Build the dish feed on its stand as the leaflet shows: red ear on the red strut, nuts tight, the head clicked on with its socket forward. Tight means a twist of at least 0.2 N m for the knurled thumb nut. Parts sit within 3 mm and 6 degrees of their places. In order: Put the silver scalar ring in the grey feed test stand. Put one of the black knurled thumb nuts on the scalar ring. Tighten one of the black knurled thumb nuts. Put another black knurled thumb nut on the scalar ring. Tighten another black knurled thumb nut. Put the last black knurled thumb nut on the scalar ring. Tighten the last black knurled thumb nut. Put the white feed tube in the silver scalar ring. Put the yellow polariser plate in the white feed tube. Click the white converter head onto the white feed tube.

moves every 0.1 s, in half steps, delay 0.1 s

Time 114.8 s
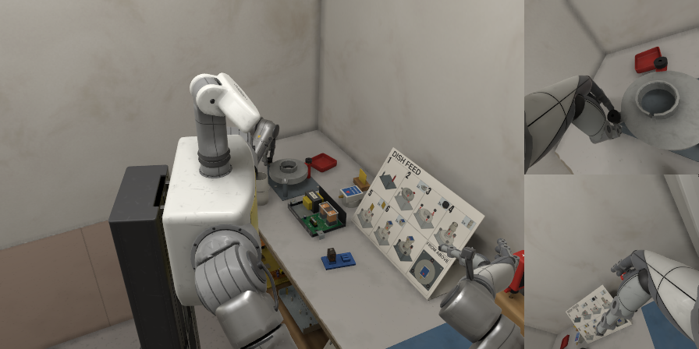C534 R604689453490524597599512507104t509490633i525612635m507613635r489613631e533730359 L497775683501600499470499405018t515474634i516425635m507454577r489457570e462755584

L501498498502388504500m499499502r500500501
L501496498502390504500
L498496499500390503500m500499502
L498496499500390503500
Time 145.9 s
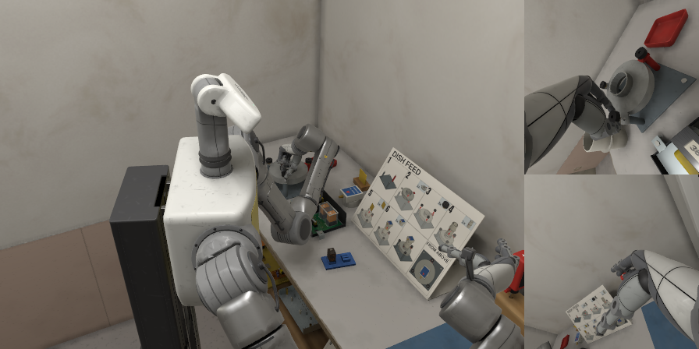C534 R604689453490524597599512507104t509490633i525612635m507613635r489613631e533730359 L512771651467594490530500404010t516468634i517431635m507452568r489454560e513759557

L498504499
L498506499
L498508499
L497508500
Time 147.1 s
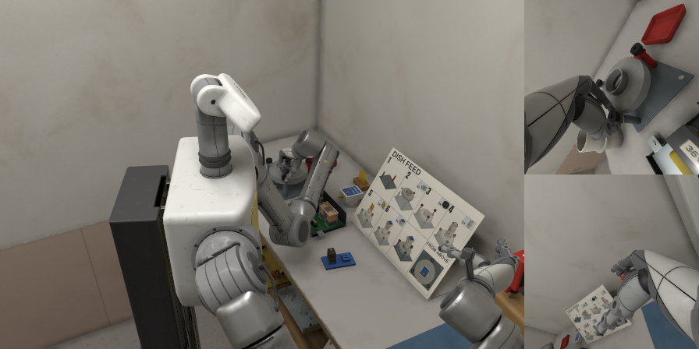C534 R604689453490523597599511507104t509490633i525612635m507613635r489613631e533730359 L512775651467594490530500405010t516468634i517431635m507452568r489454560e512760556

hold
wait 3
Lt503487496i501514496
L498498499t501494499i500506499
L498496499t500501500i501500500
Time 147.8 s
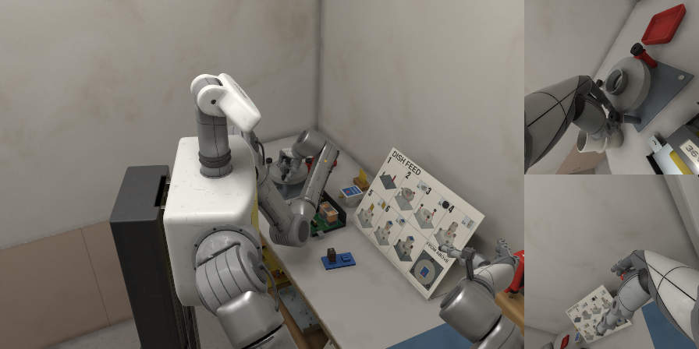C534 R604689453490523597599512507104t509490633i525612635m507613635r489613631e533730359 L512774651467594490530500404010t516468634i516431635m507452568r489454560e512760556

Li501500500
L496498499503494497500t500501500i501500500
L496500499506490492500i500499500
L494500498510484488500t500502500i500498500
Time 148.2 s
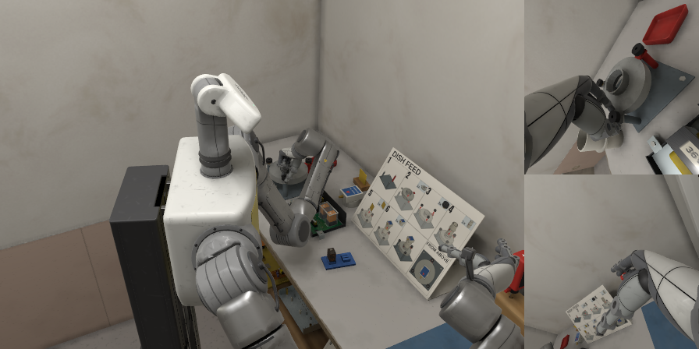C534 R604689453490524597599512507104t509490633i525612635m507613635r489613631e533730359 L512774651469595490532501405013t515470634i517429636m507452568r489454560e512760556

L494500498511478483500t499505500i499495500m500501502r500501502
L494498498512474479500m500501506r500501506
L496498499512474479500m500501509r500501507
L494498498511474480500t500501500m500501508r500501506
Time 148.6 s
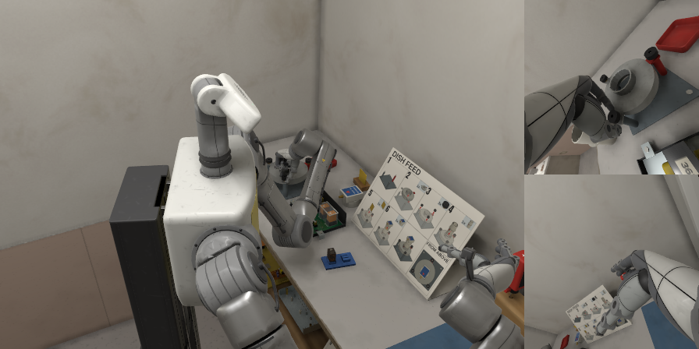C534 R604689453490523597599512507104t509490633i525612635m507613635r489613631e533730359 L512775650483598494547503412019t515474634i516424636m507453572r489455564e514759554

L496498499510476482500m500500503r500501505
L496498499508480484500i500501499m500500502r500502504
L496500499506484487500t500498500i500504499m499499503r500501503
L496500499503488490500t501495500i500506500
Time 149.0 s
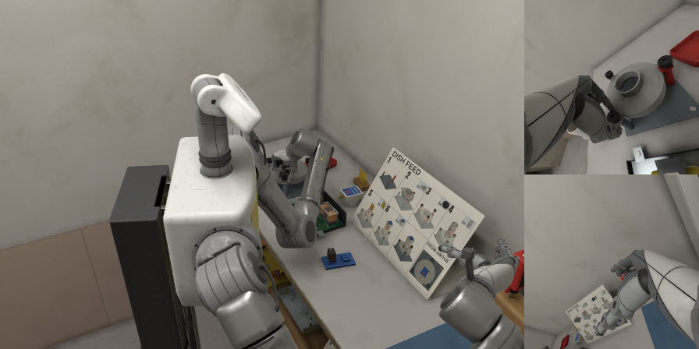C534 R604689453490523597599512507104t509490633i525612635m507613635r489613631e533730359 L512775650496600499560502420019t514475634i516424635m507453577r489457570e517758552

L497498500502492494500i500504500
L498498499501500496500t501496500i500504500m500500501
L498498499501508498500t501496500i500505500
L498498499500518500500i499500500
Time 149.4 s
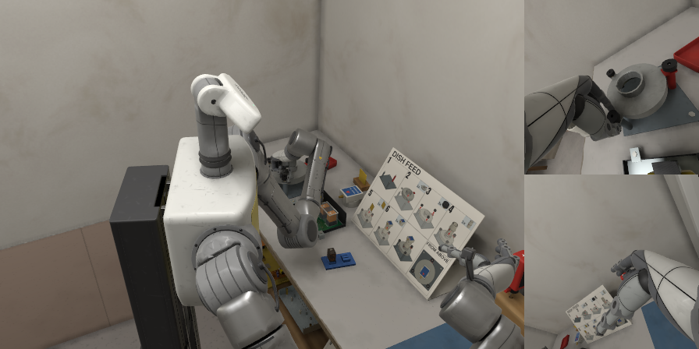C534 R604689453490523597599512507104t509490633i525612635m507613635r489613631e533730359 L512775650500600500563500422013t515470634i517428636m507453580r489457571e518758551

L498498499500530500500t500498499i500503499
L496500499500560500500t500492498i501510497m500500498r500500498
L496500499500588500500t501486496i503517495m500500496r500500497
L497498500500604500500t501485496i503518495r500500497e403532508
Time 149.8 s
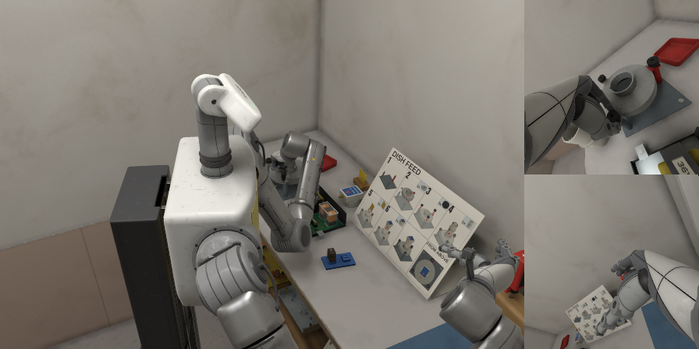C534 R604689453490523597599512507104t509490633i525612635m507613635r489613631e533730359 L512775650499600500536500407011t516468634i516430635m507453579r489456570e513761550

L498498499498608499500t501484496m500500497r500500497
L498498499500608497500t501484496m500500497r500500497
L498498499500608497500t501484495m500500497r500500497
L498498499500608497500t501484495m500500497r500499497
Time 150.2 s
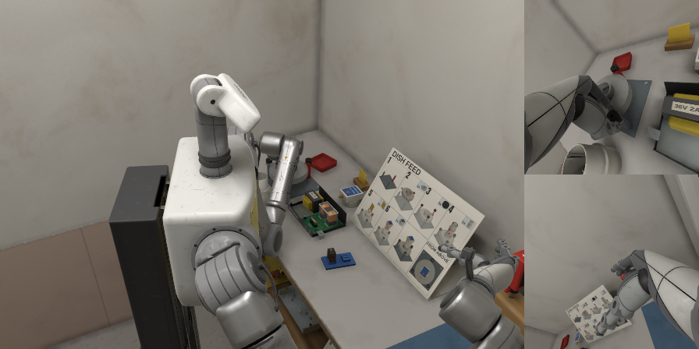C534 R604689453490523597599511507104t509490633i525612635m507613635r489613631e533730359 L512775650499600500462500407010t516467634i516430635m507453575r489456566e492766553

L498498499498610496500t501485495m500500497r500499497
L497498497497610497500t501485495m500500497r500499497e406474580
L497498500497608497500t501484495m500500497r500499497
L497496500498608496500t501485495m500500497e397444600
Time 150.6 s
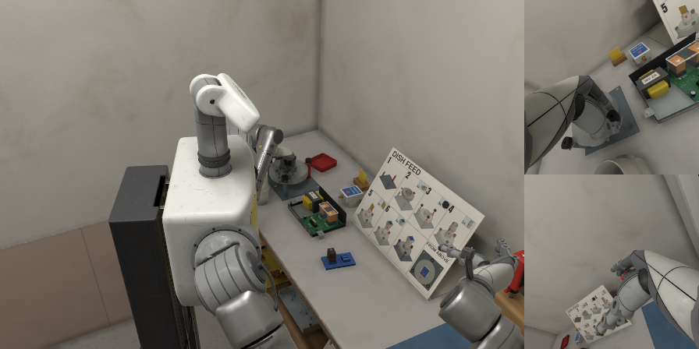C534 R604689453490523597599511507104t509490633i525612635m507613635r489613631e533730359 L512775650498600501413499451010t516467634i516430635m507453572r489455563e470764567

L498496499498608496500t501484496m500499497r500499498e372416615
L497496497497608497500t501483495r500499499e384394622
L494496498497608497500t501483495e422382623
L497498497497608497500t501483495r500499500e459378619
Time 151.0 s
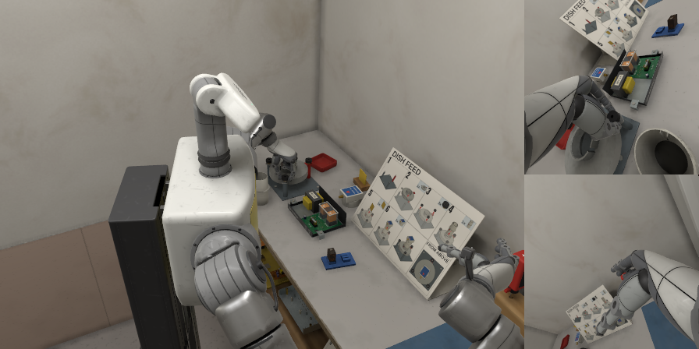C534 R604689453490524597599511507104t509490633i525612635m507613635r489613631e533730359 L512775650499600501406499535011t515468634i517431635m507452568r489454560e447748589

L497496497498608499500t501483495e484364617
L497496497498606499500t501483495e514364610
L496496499497600500500t501487497i502511497e536372592
L496496499497570500500t500496499i500504499e537414559
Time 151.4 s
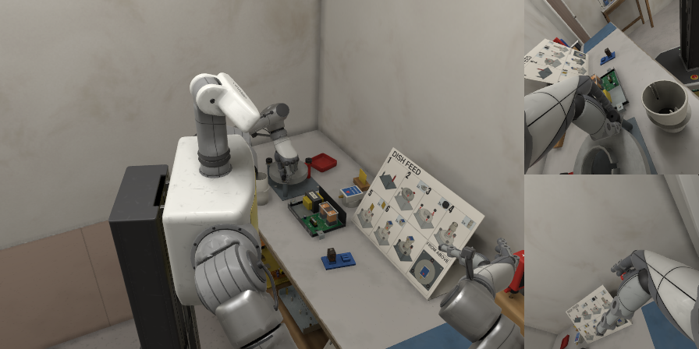C534 R604689453490524597599512507104t509490633i525612635m507613635r489613631e533730359 L512775650500600501449499586011t515469634i517432635m507452568r489453560e443722612

L496496499500538500500t500501500i500499500e524452530
L497496497500518500500
L496496499500502500500t500501500e504484508
L498498499500460500500t500501500i500500499e469494493
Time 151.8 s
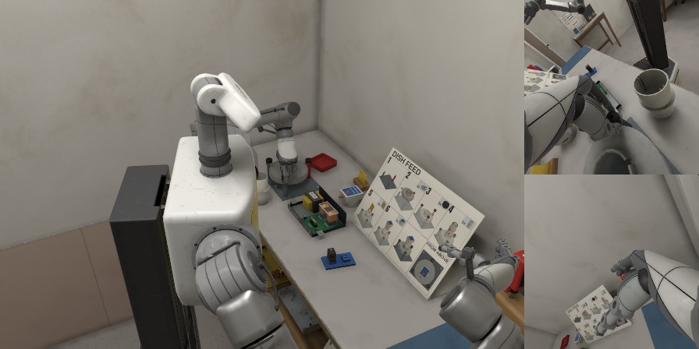C534 R604689453490524597599512507104t509490633i525612635m507613635r489613631e533730359 L512775650500600500483500598013t515470634i516430636m507452568r489453560e448709620

L498498499501416498500t500503500i500497500
L497498497501390498500t499504500i500495500m500501503r500502503e411540448
L496496499501384498500i500495500m500501507r500503507
L497498497500384497500i500497500m500502508r500503507
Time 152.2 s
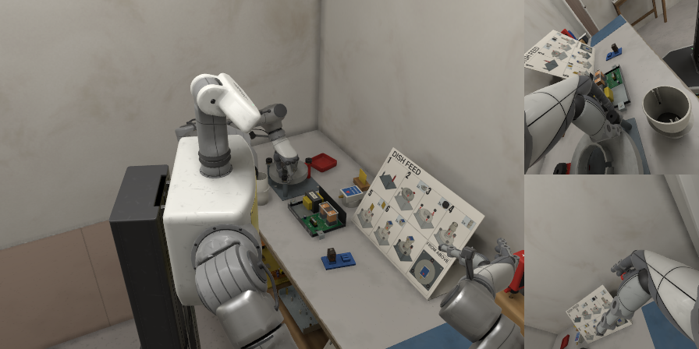C534 R604689453490524597599511507104t509490633i525612635m507613635r489613631e533730359 L512775650499600500431499573018t515473634i516426635m507452569r489454562e437711616

L498498499501384498500m500501508r500501506
L498498499503384497500m500500502r500500504e430546422
L501496498503384497500m500500502r500500503e453566415
L500496497503384497500m500499502e485592408
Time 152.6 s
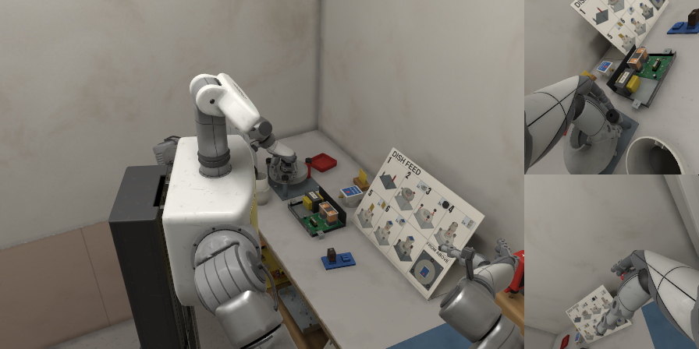C534 R604689453490524597599512507104t509490633i525612635m507613635r489613631e533730359 L512775650498600499401498510019t514475634i516424635m507454577r489456569e420719602

L501494498504384498500r500500501
L501496498504386498500m500499502e556622409
L501496498504384498500
L501498498503384500500
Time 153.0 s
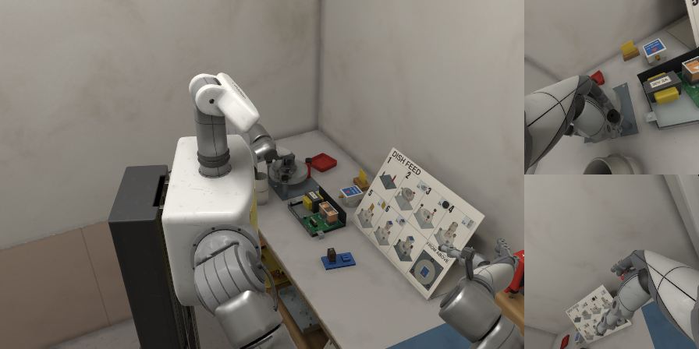C534 R604689453490524597599512507104t509490633i525612635m507613635r489613631e533730359 L512775650499600499424499435020t514475634i517424635m507453579r489456571e423739584

L501496498503384503500t500498500i499501500
L500498500503384503500t501495500i500504500
L498498499503384503500i500505500
L498498499500384503500t501496500i500505500e646532496
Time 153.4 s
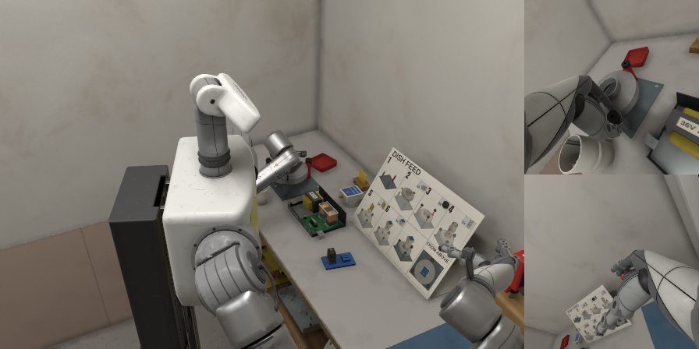C534 R604689453490524597599512507104t509490633i525612635m507613635r489613631e533730359 L512775651501600500505499400016t515472634i516426635m507453580r489456571e447757573

L500496497500390503500t501496500i500505500
L500496497502428504500t500501500i500505500
Lt500500499i500501500
L496498499500494503500t500494499i501507498m500500499r500500499
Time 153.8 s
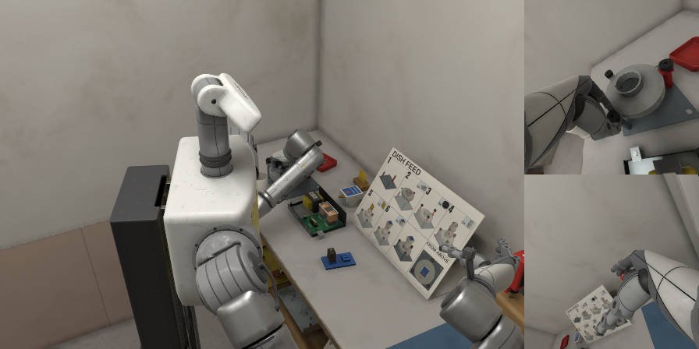C534 R605689453490524597599512507104t509490633i525612635m507613635r489613631e533730359 L512775650501600500560499420012t515469634i516429636m507453580r489456571e472762573

Lt501487497i502513496m500500497r500500497
L498498499500502500500t501483495i502517494
L500498497500516500500t501484495i502516495m500500497r500500497
L498498499500534500500t501484495i502517495m500500497r500500497
